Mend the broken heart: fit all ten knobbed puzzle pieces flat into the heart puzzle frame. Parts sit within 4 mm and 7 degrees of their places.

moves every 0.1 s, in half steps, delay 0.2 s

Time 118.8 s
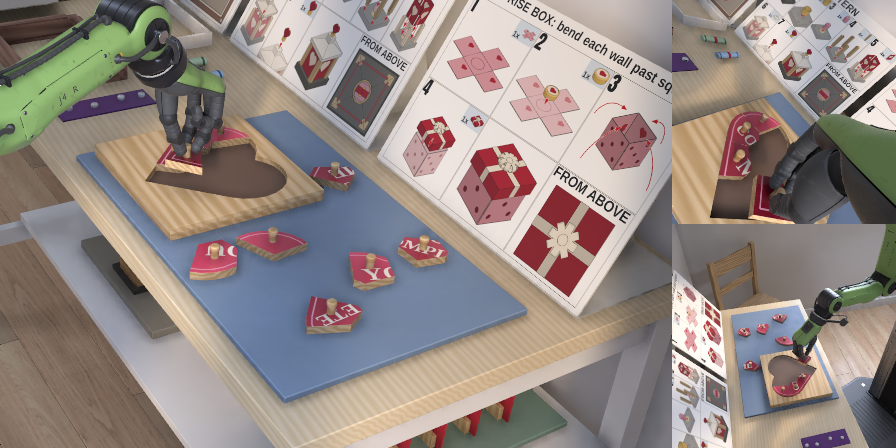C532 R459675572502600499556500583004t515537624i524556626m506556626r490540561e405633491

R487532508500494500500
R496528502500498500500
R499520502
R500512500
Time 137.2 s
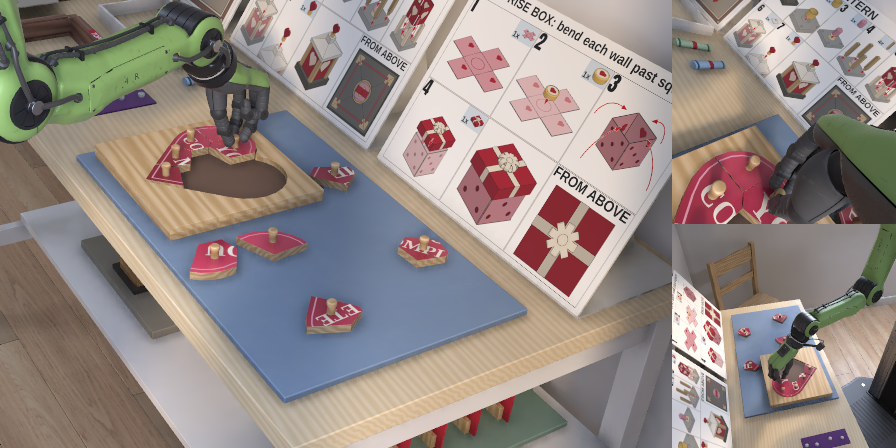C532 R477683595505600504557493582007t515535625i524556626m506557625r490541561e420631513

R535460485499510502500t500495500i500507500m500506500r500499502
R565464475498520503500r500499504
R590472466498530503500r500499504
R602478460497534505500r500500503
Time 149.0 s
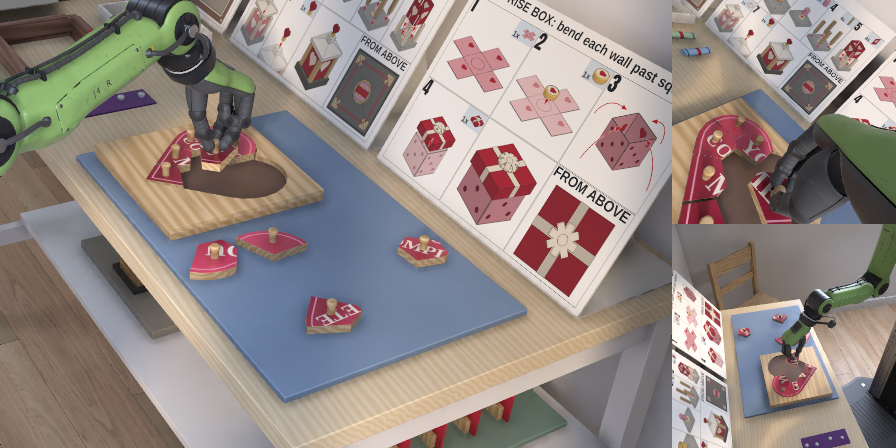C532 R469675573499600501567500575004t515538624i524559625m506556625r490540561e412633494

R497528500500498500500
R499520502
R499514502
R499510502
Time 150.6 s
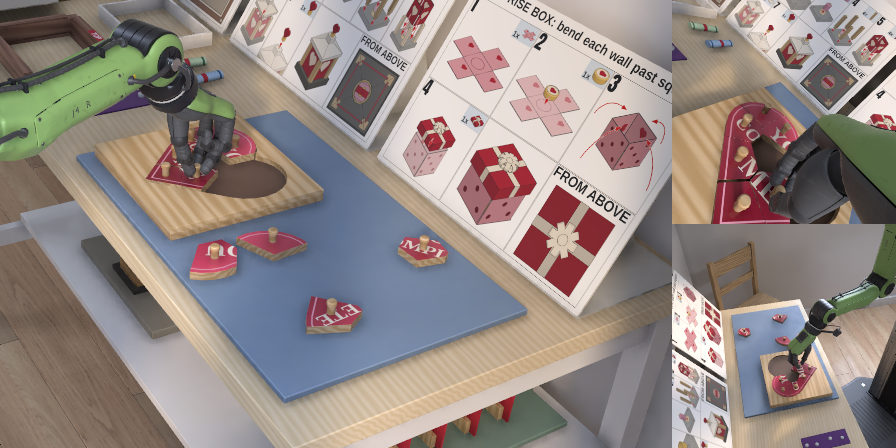C532 R465684573499600501565500576007t515537625i524560626m506557626r490540561e409633493

Ri500502500r500500503
Rr500500504
Ri500499500
Rr500500502
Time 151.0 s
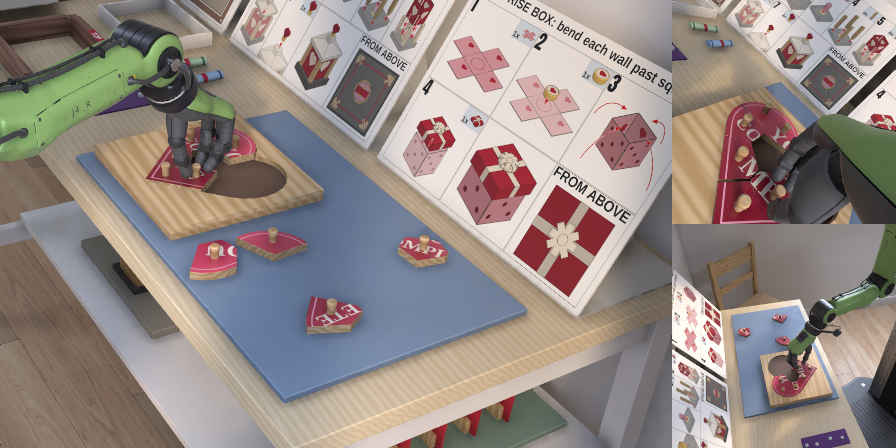C532 R465684573499600501565500576019t515530625i524564626m506564626r490540564e409633493

R500490500
R503472500
R521462491500508500500
R551464477500518500500
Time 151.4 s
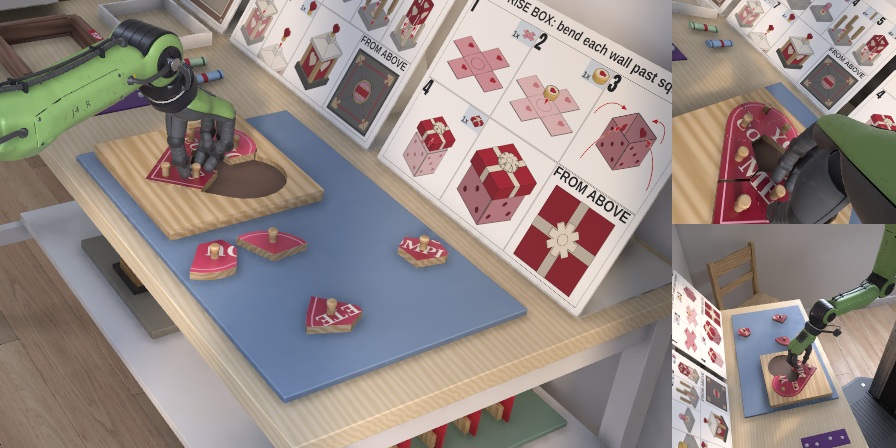C532 R465682573499600501565500576019t515529625i524564626m506564626r490540566e410633493

R580474463500528500500
R600482453500536500500
R610488448500540500500
R613488448498542499500
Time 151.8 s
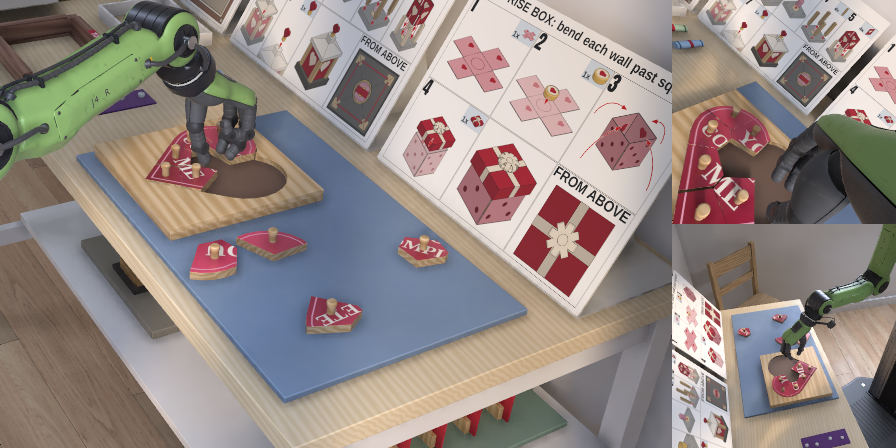C532 R477676568499600501575500566019t515529625i524564626m506564626r490540566e421632488

R613488448498542499500
R611488446498544499500
R611488446498544499500
R610488448498544499500
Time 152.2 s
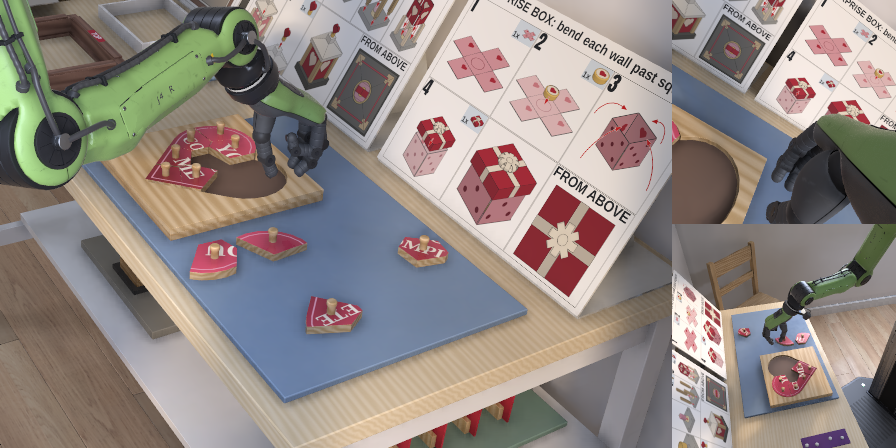C532 R500674557499600501592500540019t515529625i524564626m506564626r490540566e438627485

R606488450498542499500
R597488453498538499500
R583488458498532499500
R569490465498526499500
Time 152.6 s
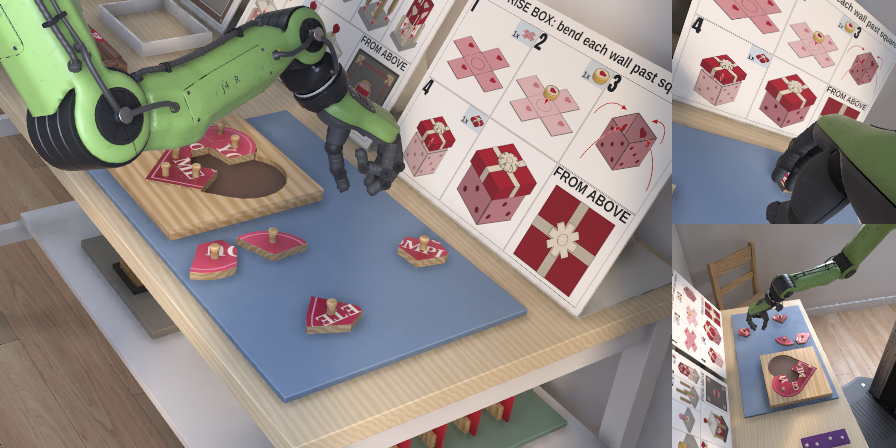C532 R522672547499600500600501510019t515529625i524564626m506564626r490540566e451621488

R551492473500518500500
R538494478498512499500
R524496487500508500500
R512498494
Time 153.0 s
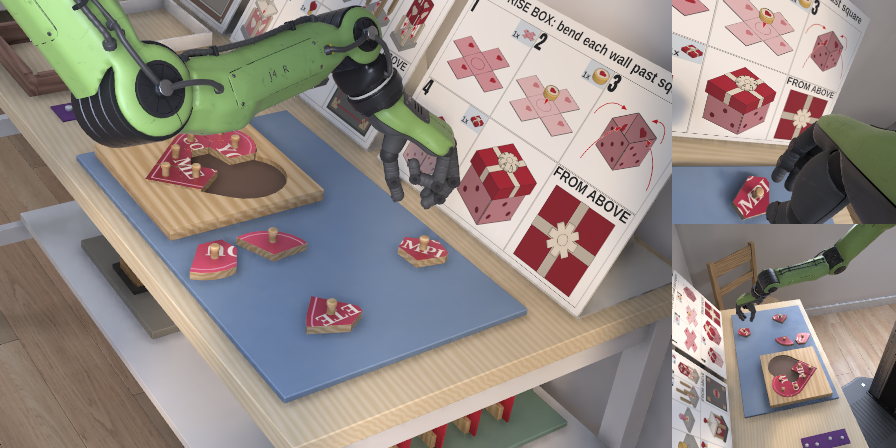C532 R535670541499600500600501493019t515529625i524564626m506564626r490540566e458617490

R502498497
hold
hold
hold
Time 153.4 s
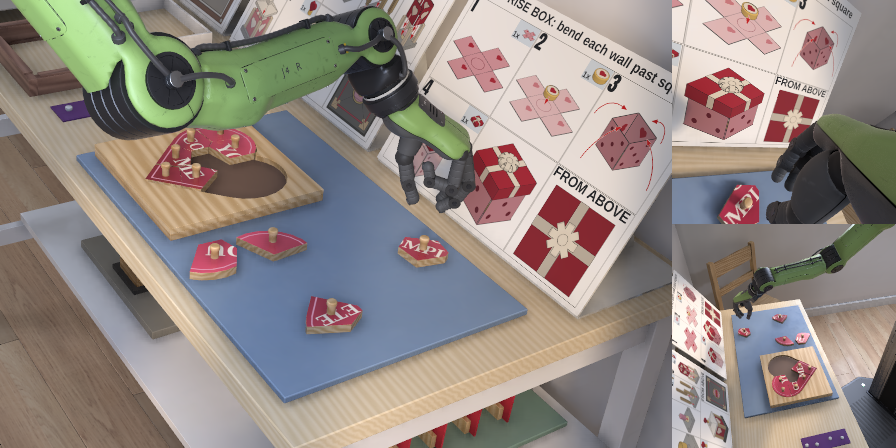C532 R538670540500600500600500490019t515529625i524564626m506564626r490540566e459616491

R500506503495484497500
R500516507490466493500
R499526509484448488500
R498530513477436484500
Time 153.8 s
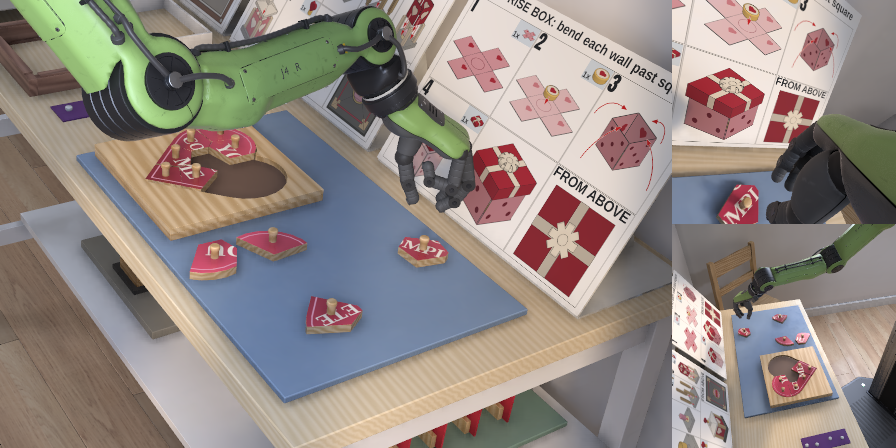C532 R538671540501600497600499498019t515529625i524564626m506564626r490540566e458617490

R498536513472430480500
R498538513473432479500
R497540510475442480500
R495540507478452482500t500502500i500498500m500499500
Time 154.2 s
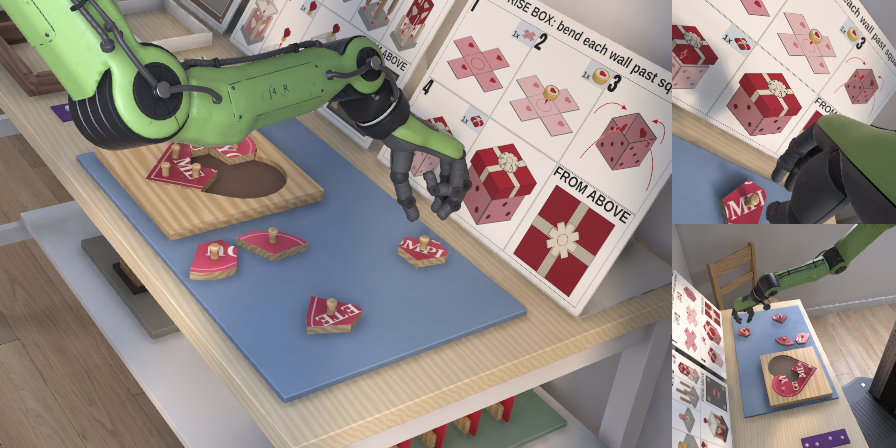C532 R538678542520597483587490548019t515529625i524564626m506564626r490540566e455619489

R496536502485466487500t500506499i499497499m500497499r500500499
R497530500490478490500t500501500i500499500m500499500r500500501
R499518502493488495500t500500499i500499500m501499500r500500501
Rt500499500
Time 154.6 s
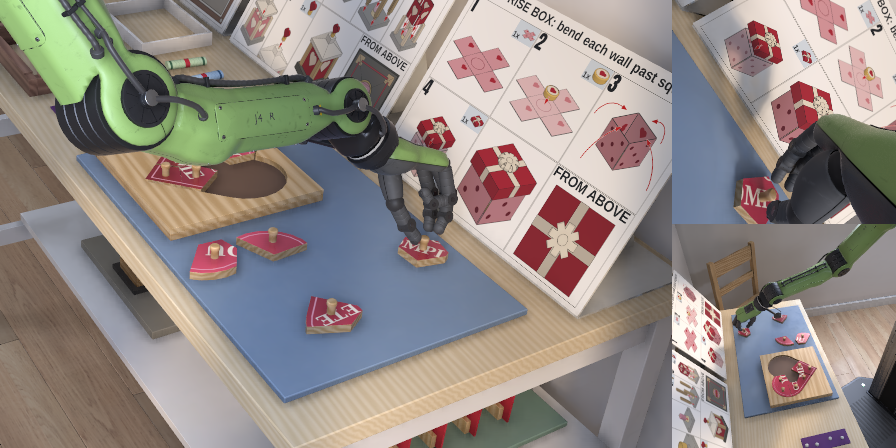C532 R538686543535591479570490571014t515533624i524562625m506562625r490540566e453620490

hold
hold
Rt500504500i500495500m500495500
hold
Rt500504500i500494500m500495500
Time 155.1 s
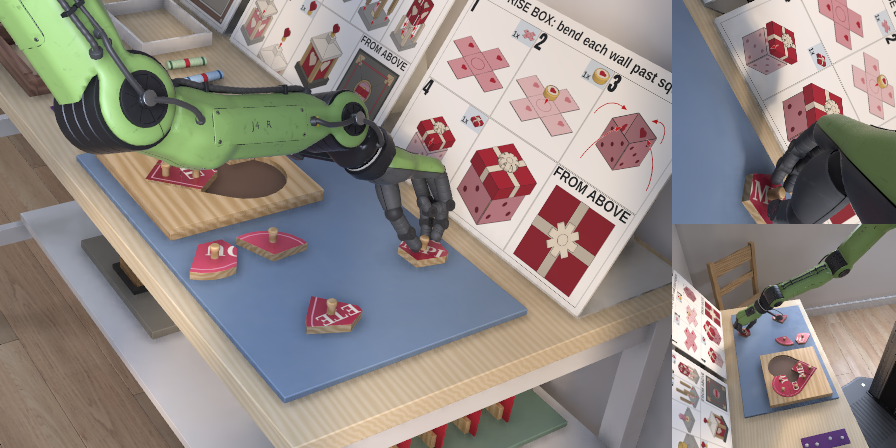C532 R538686543536591479568490572014t515532624i524561625m507562625r490540566e452621490

Rt500504500i500494500m500495500
Rt500501500i500498500m499499500
Rt501504499i499498499m499498499r500500498
R501500498505508503500r500500497
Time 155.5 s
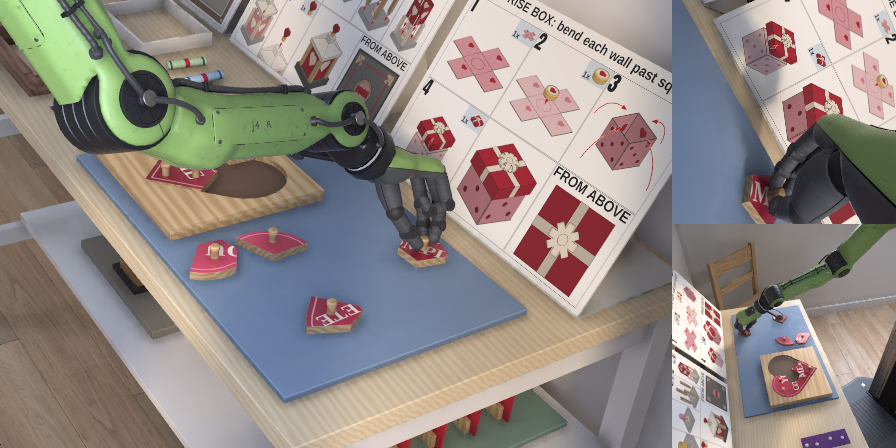C532 R538686543535591479568490572005t515535625i524555626m507556626r490540566e452621490

R503498500514524512500t501506499i499497499m500496499r500500497
R506496499522542521500r500500497
R507496497529560525500
R507498497534570529500
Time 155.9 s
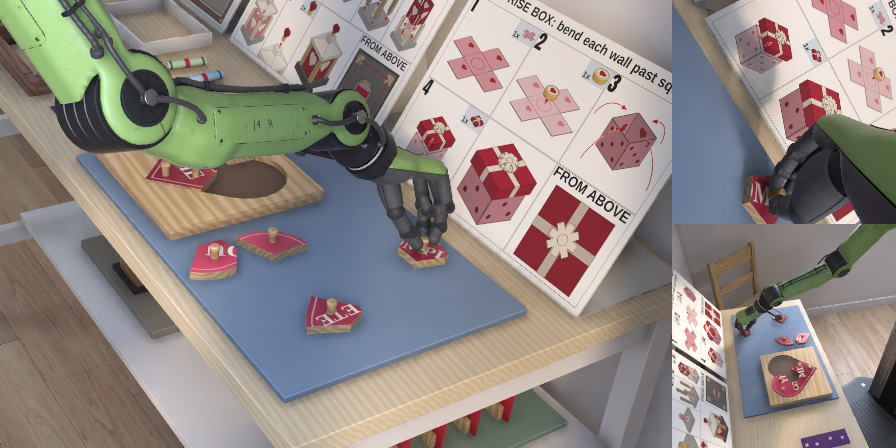C532 R538686543528594481577490563005t515536625i524555626m506556626r490540563e454620492

R505498496535578527500r500501499
R505498496533582526500
R505498493529584525500
R505500493525584523500
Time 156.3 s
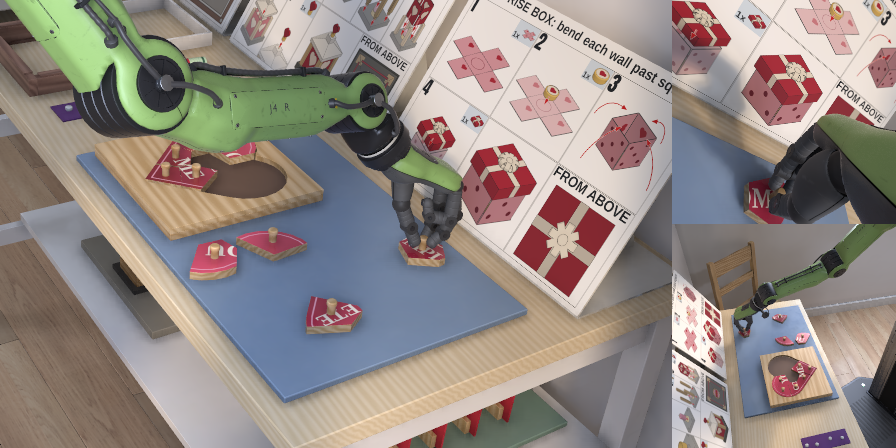C532 R539686543502600497599498515004t515536625i524555626m506555626r490541561e458617497

R503500495521582522500
R502500497516576519500
R500498497511566515500
R501498496508554513500
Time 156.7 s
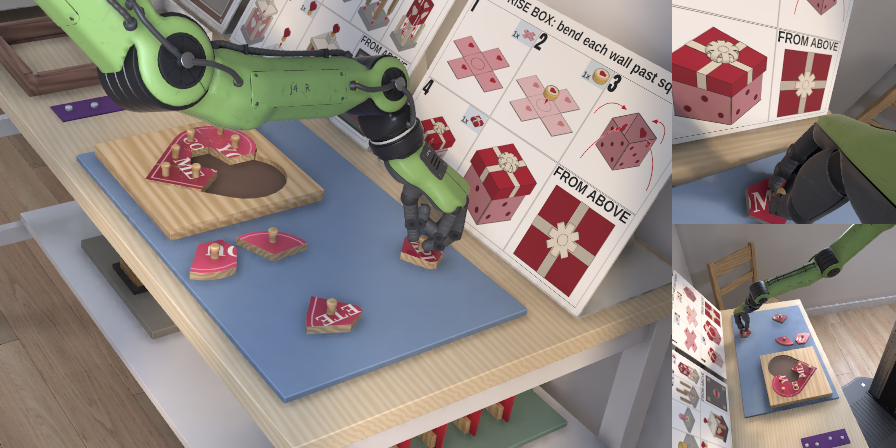C532 R539686543490598519586518452004t515536625i524555626m506555626r490541561e463613506

R501498496506542509500
R500500497504528505500t500503499i500499499m500499499
Rt500501500i500501500m500499500
R500500500500498500500t500499500i500502500m500502500
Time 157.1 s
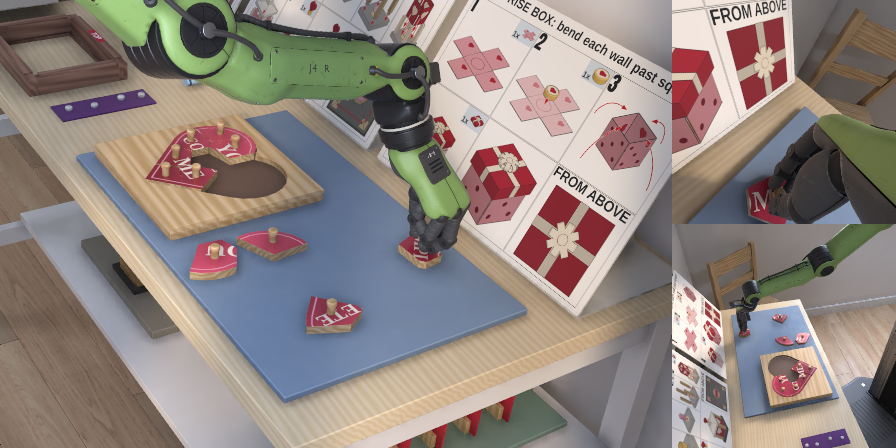C532 R539686543491596527565526429005t515535625i524555626m506555626r490541561e466609512

R500498500498492499500t500497500i500503500m500503500
R500498500498484496500t500496500i500504500m500504500
R500500500495468494500t500495500i500506500m500506500r500500501
R500500500493448490500t500499499i500504500m500504500r500499503
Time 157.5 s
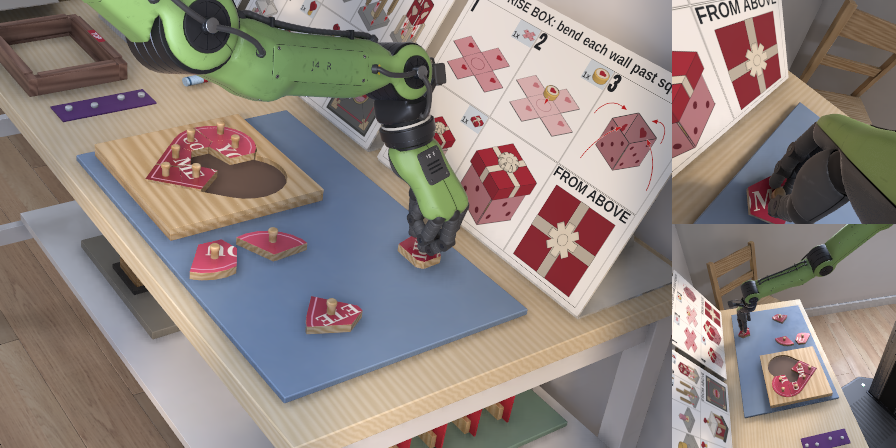C532 R539686543490596526567525430009t515533625i524557626m506558626r490541561e465610511

R500500503489430485500r500499504
R498500503485422480500
R497500505484426481500r500500502
R497500505483438483500
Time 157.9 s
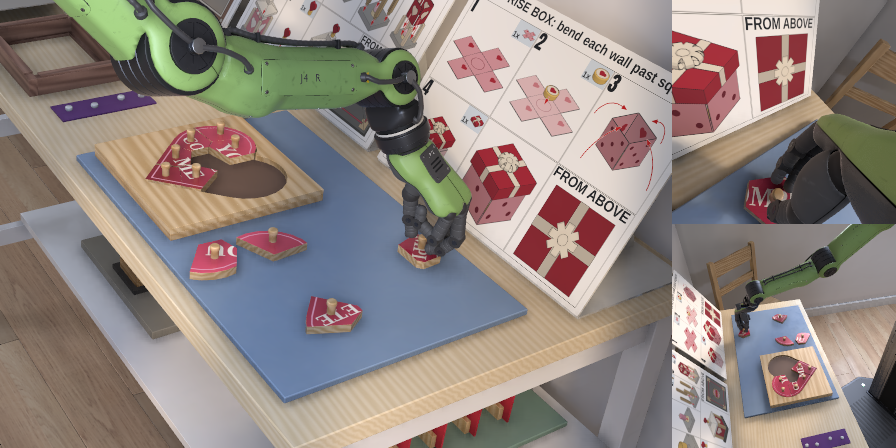C532 R539686543492599513594512468016t515531624i524562626m506562626r490540565e461615502

R498500506486448485500
R498502503490464490500
hold
R499500502498496499500
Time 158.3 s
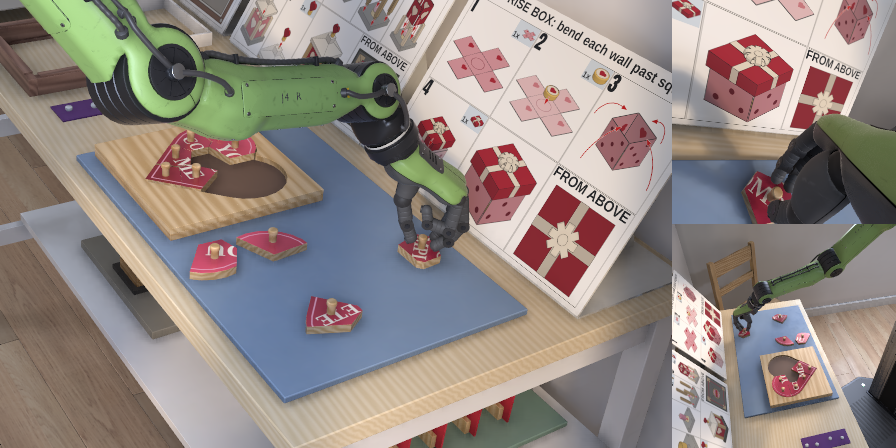C532 R539686543499600501600501503016t515531624i524562626m506562626r490540566e458617497

hold
hold
R498500503496488495500
R497500505493476493500t500504500i500495500m500495499
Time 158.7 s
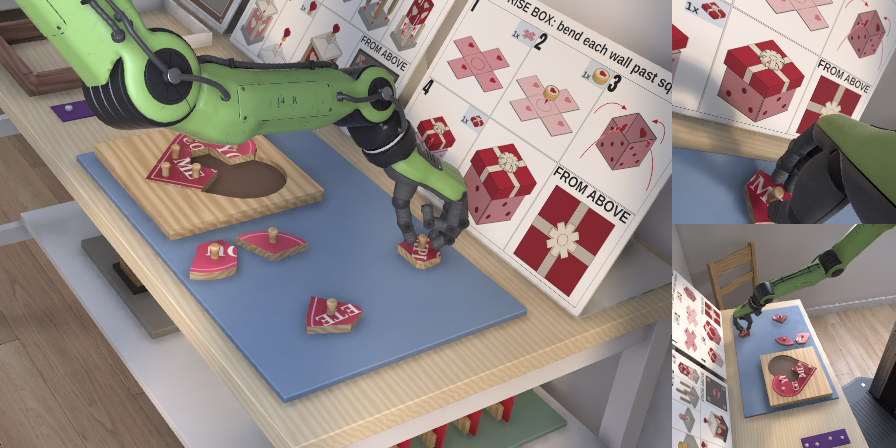C532 R539686543500600500600500507016t515531624i524562626m506562626r490540566e458617497

R495500504493482495500t500505500i500494500m500494499
Ri500494500m500494500
R499502502500498500500t500504500i500494500m500495500
R500502500t500499500i500494500m500495500
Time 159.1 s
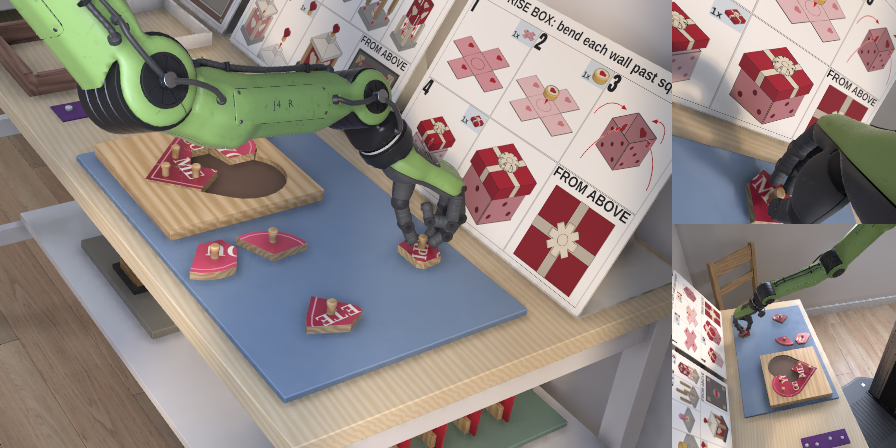C532 R538686543503600496598497518006t515535624i524557626m506557625r490540566e457618496

R500500500500500500500t501504499i499498499m500499499
R498500499502502501500t501505498r500500498
R500502500505512503500r500500497
R501502498507522507500t501503499r500500498
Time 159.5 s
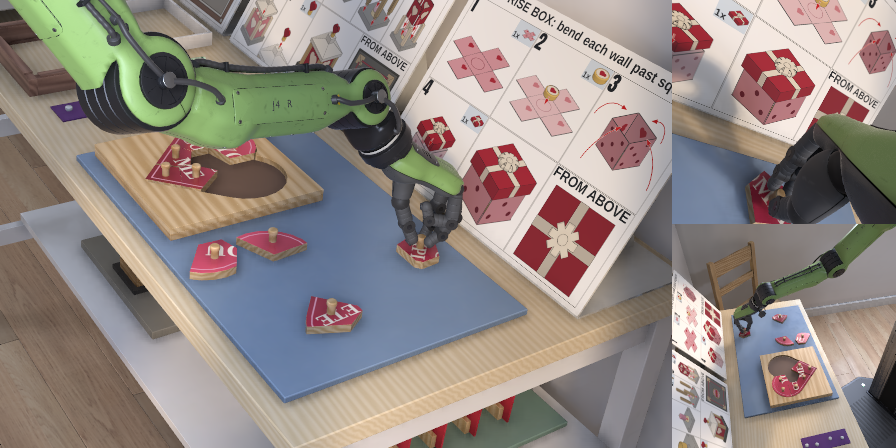C532 R538686544504600496598497519005t515535625i524554626m506555625r490540566e457618496

R501500498507520507500t500501500i500499500m500499500r500500501
Rt500498500m500500501r500500502
Rt500497500i500501500m500501500r500500502
R500500500500498500500t500496500i500503500m500503500
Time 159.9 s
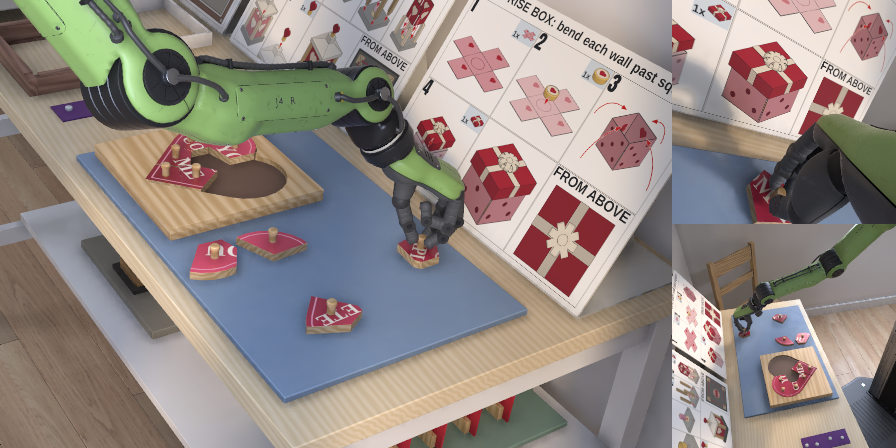C532 R538686544500600500600500506006t515535624i524556626m506556626r490540565e457618497

Rt501505499i499496499m500497499
Rt501507499m500496499r500500498
Rr500500497
hold
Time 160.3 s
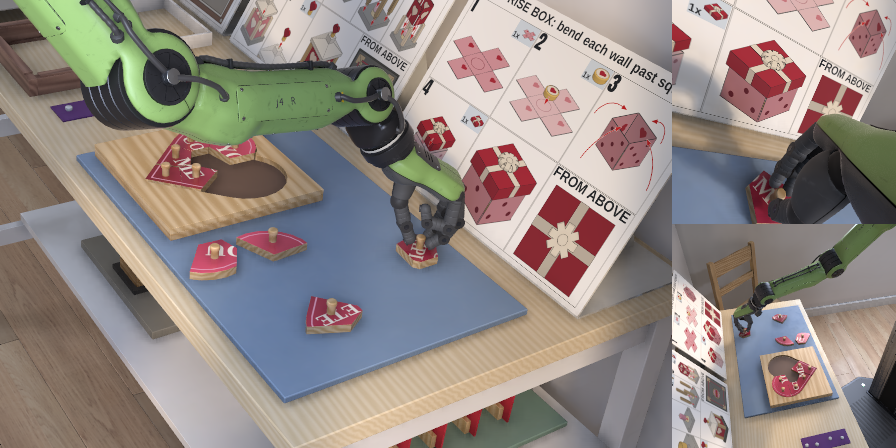C532 R538686543500600500600500507006t515534624i524555626m506556625r490540566e457618497

Rr500500497
Rr500501498
hold
hold
R500476500500504500500
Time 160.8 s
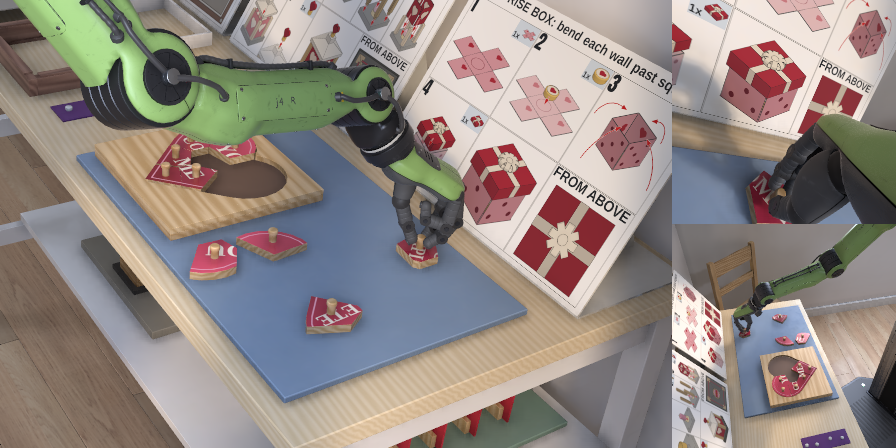C532 R538686543500600500600500507005t515535624i524555626m506555625r490541561e457618497

R495454504500508500500
R475442514500502500500
R448448529500492500500
R420468547500478500500
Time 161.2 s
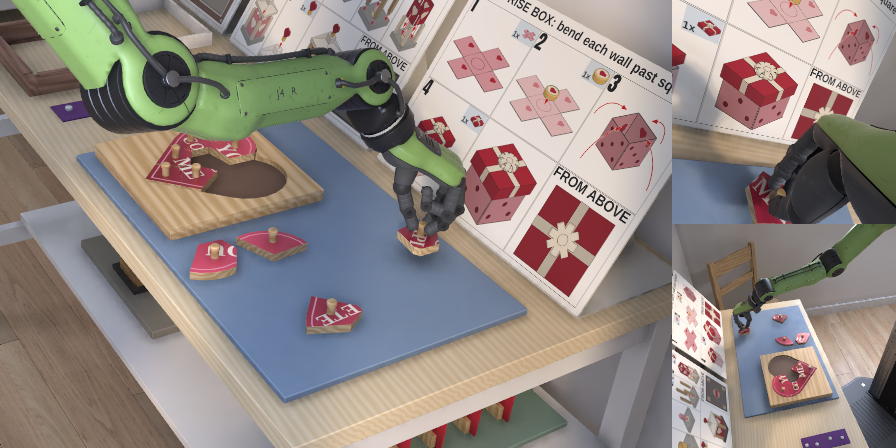C532 R536679545500600500600500504005t515535624i524555626m506555625r490541561e457618494

R402488558502468501500
R395500565502462501500
R395500565502460501500
R392500566502460501500
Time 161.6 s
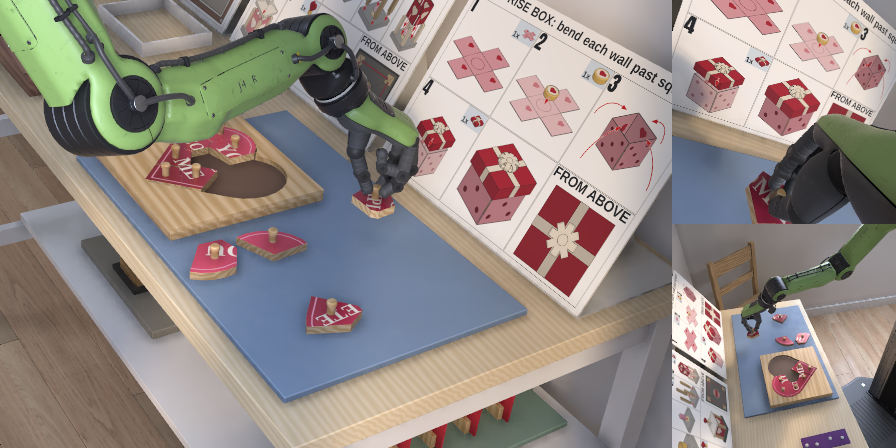C532 R518674555500600501597500525005t515535624i524555626m506555625r490541561e447624491

R393500564502462501500
R400500562502464501500
R411500557502466501500
R422502548502472501500
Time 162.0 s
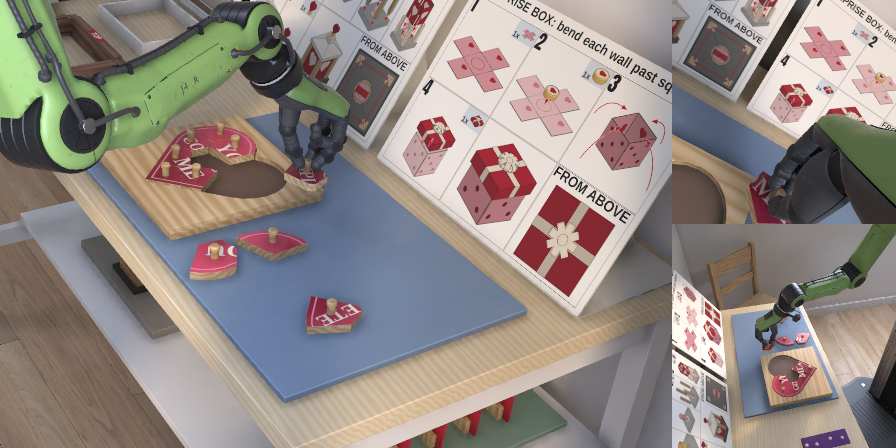C532 R497674568499600502586500550005t515535624i524555626m506555625r490541561e434629494

R435500540502478501500
R451500531502482501500
R464500523500486500500
R478500514
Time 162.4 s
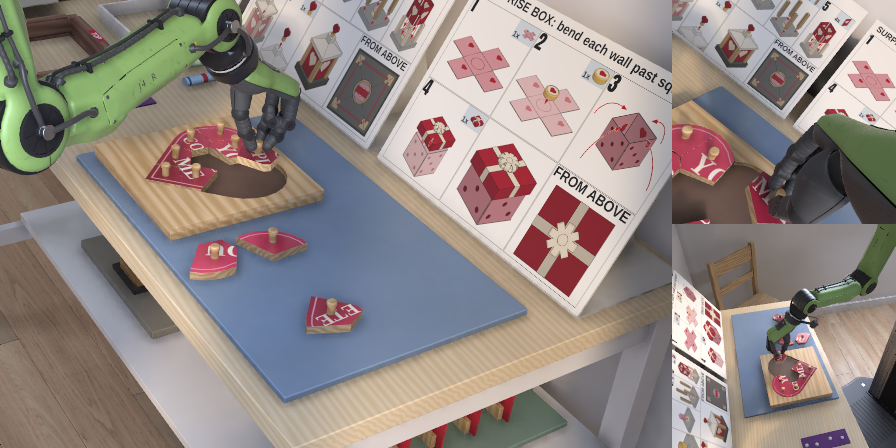C532 R483674577499600502575499566005t515535624i524555626m506555625r490541561e424632498

hold
hold
hold
R477500515499492502500
R456502530500484503500
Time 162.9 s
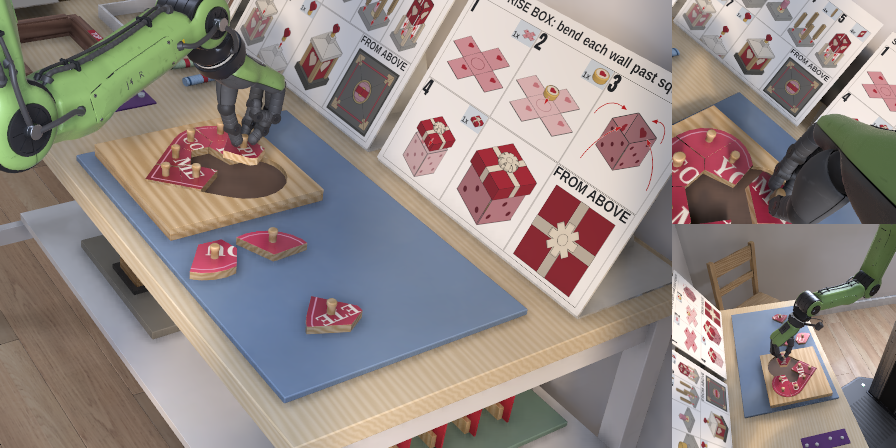C532 R481674578498600502574500567005t515535624i524555626m506555625r490541561e423632499

R446510538502480501500
R451522534500482500500
R468530521500488500500
R486532510
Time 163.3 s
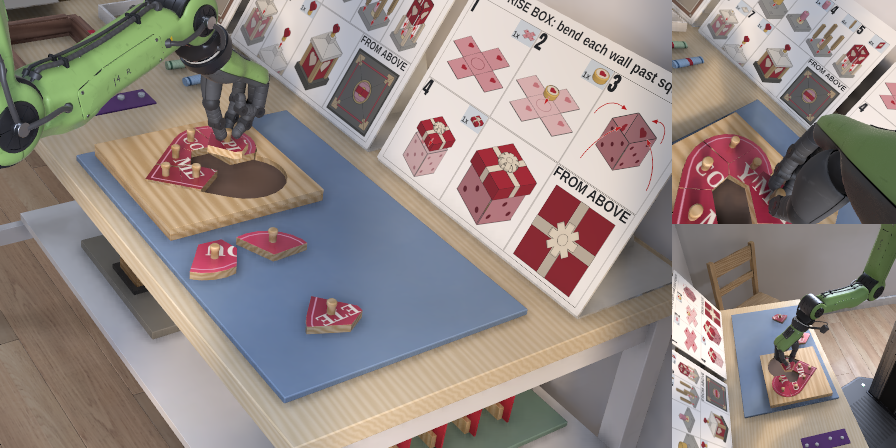C532 R472675584497600502566500575005t515535624i524555626m506555625r490541561e416632504

R496522502
R499508502500500500500
hold
hold
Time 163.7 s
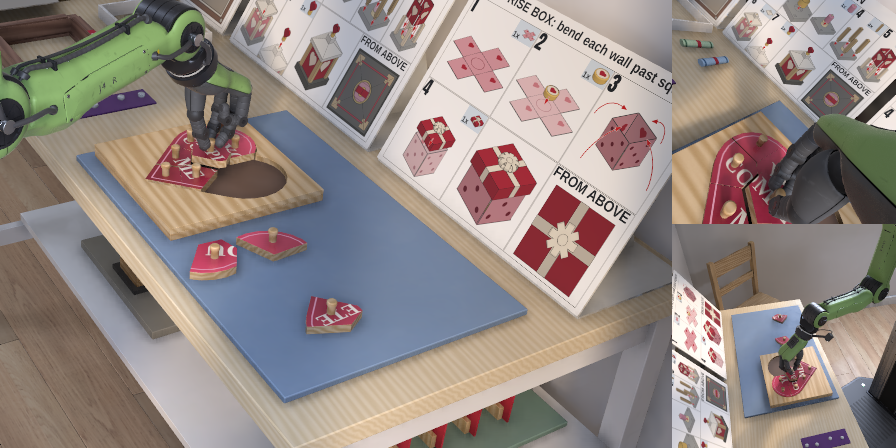C532 R470681586497600502563500577005t515535624i524555626m506555625r490541561e415632505

hold
R500502500502502501500
R499508502
R498512499
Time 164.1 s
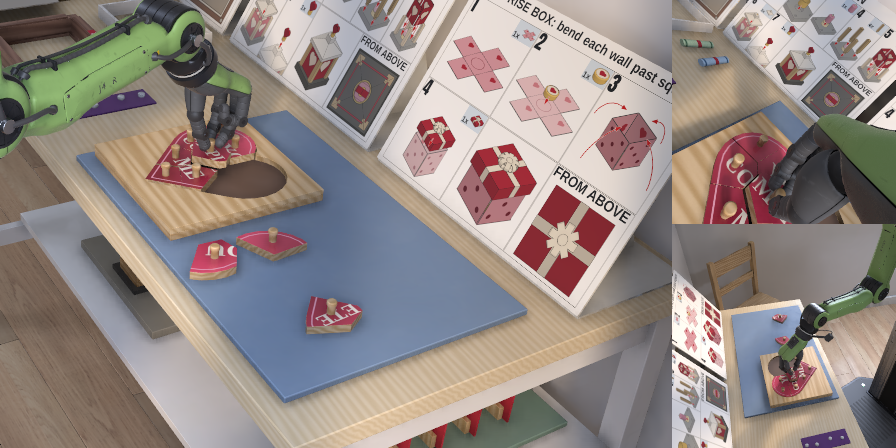C532 R470681586497600502563500577005t515535624i524555626m506555625r490541561e415632505

R500512500
R500510500m500499500
R499508502
R496504502500498500500
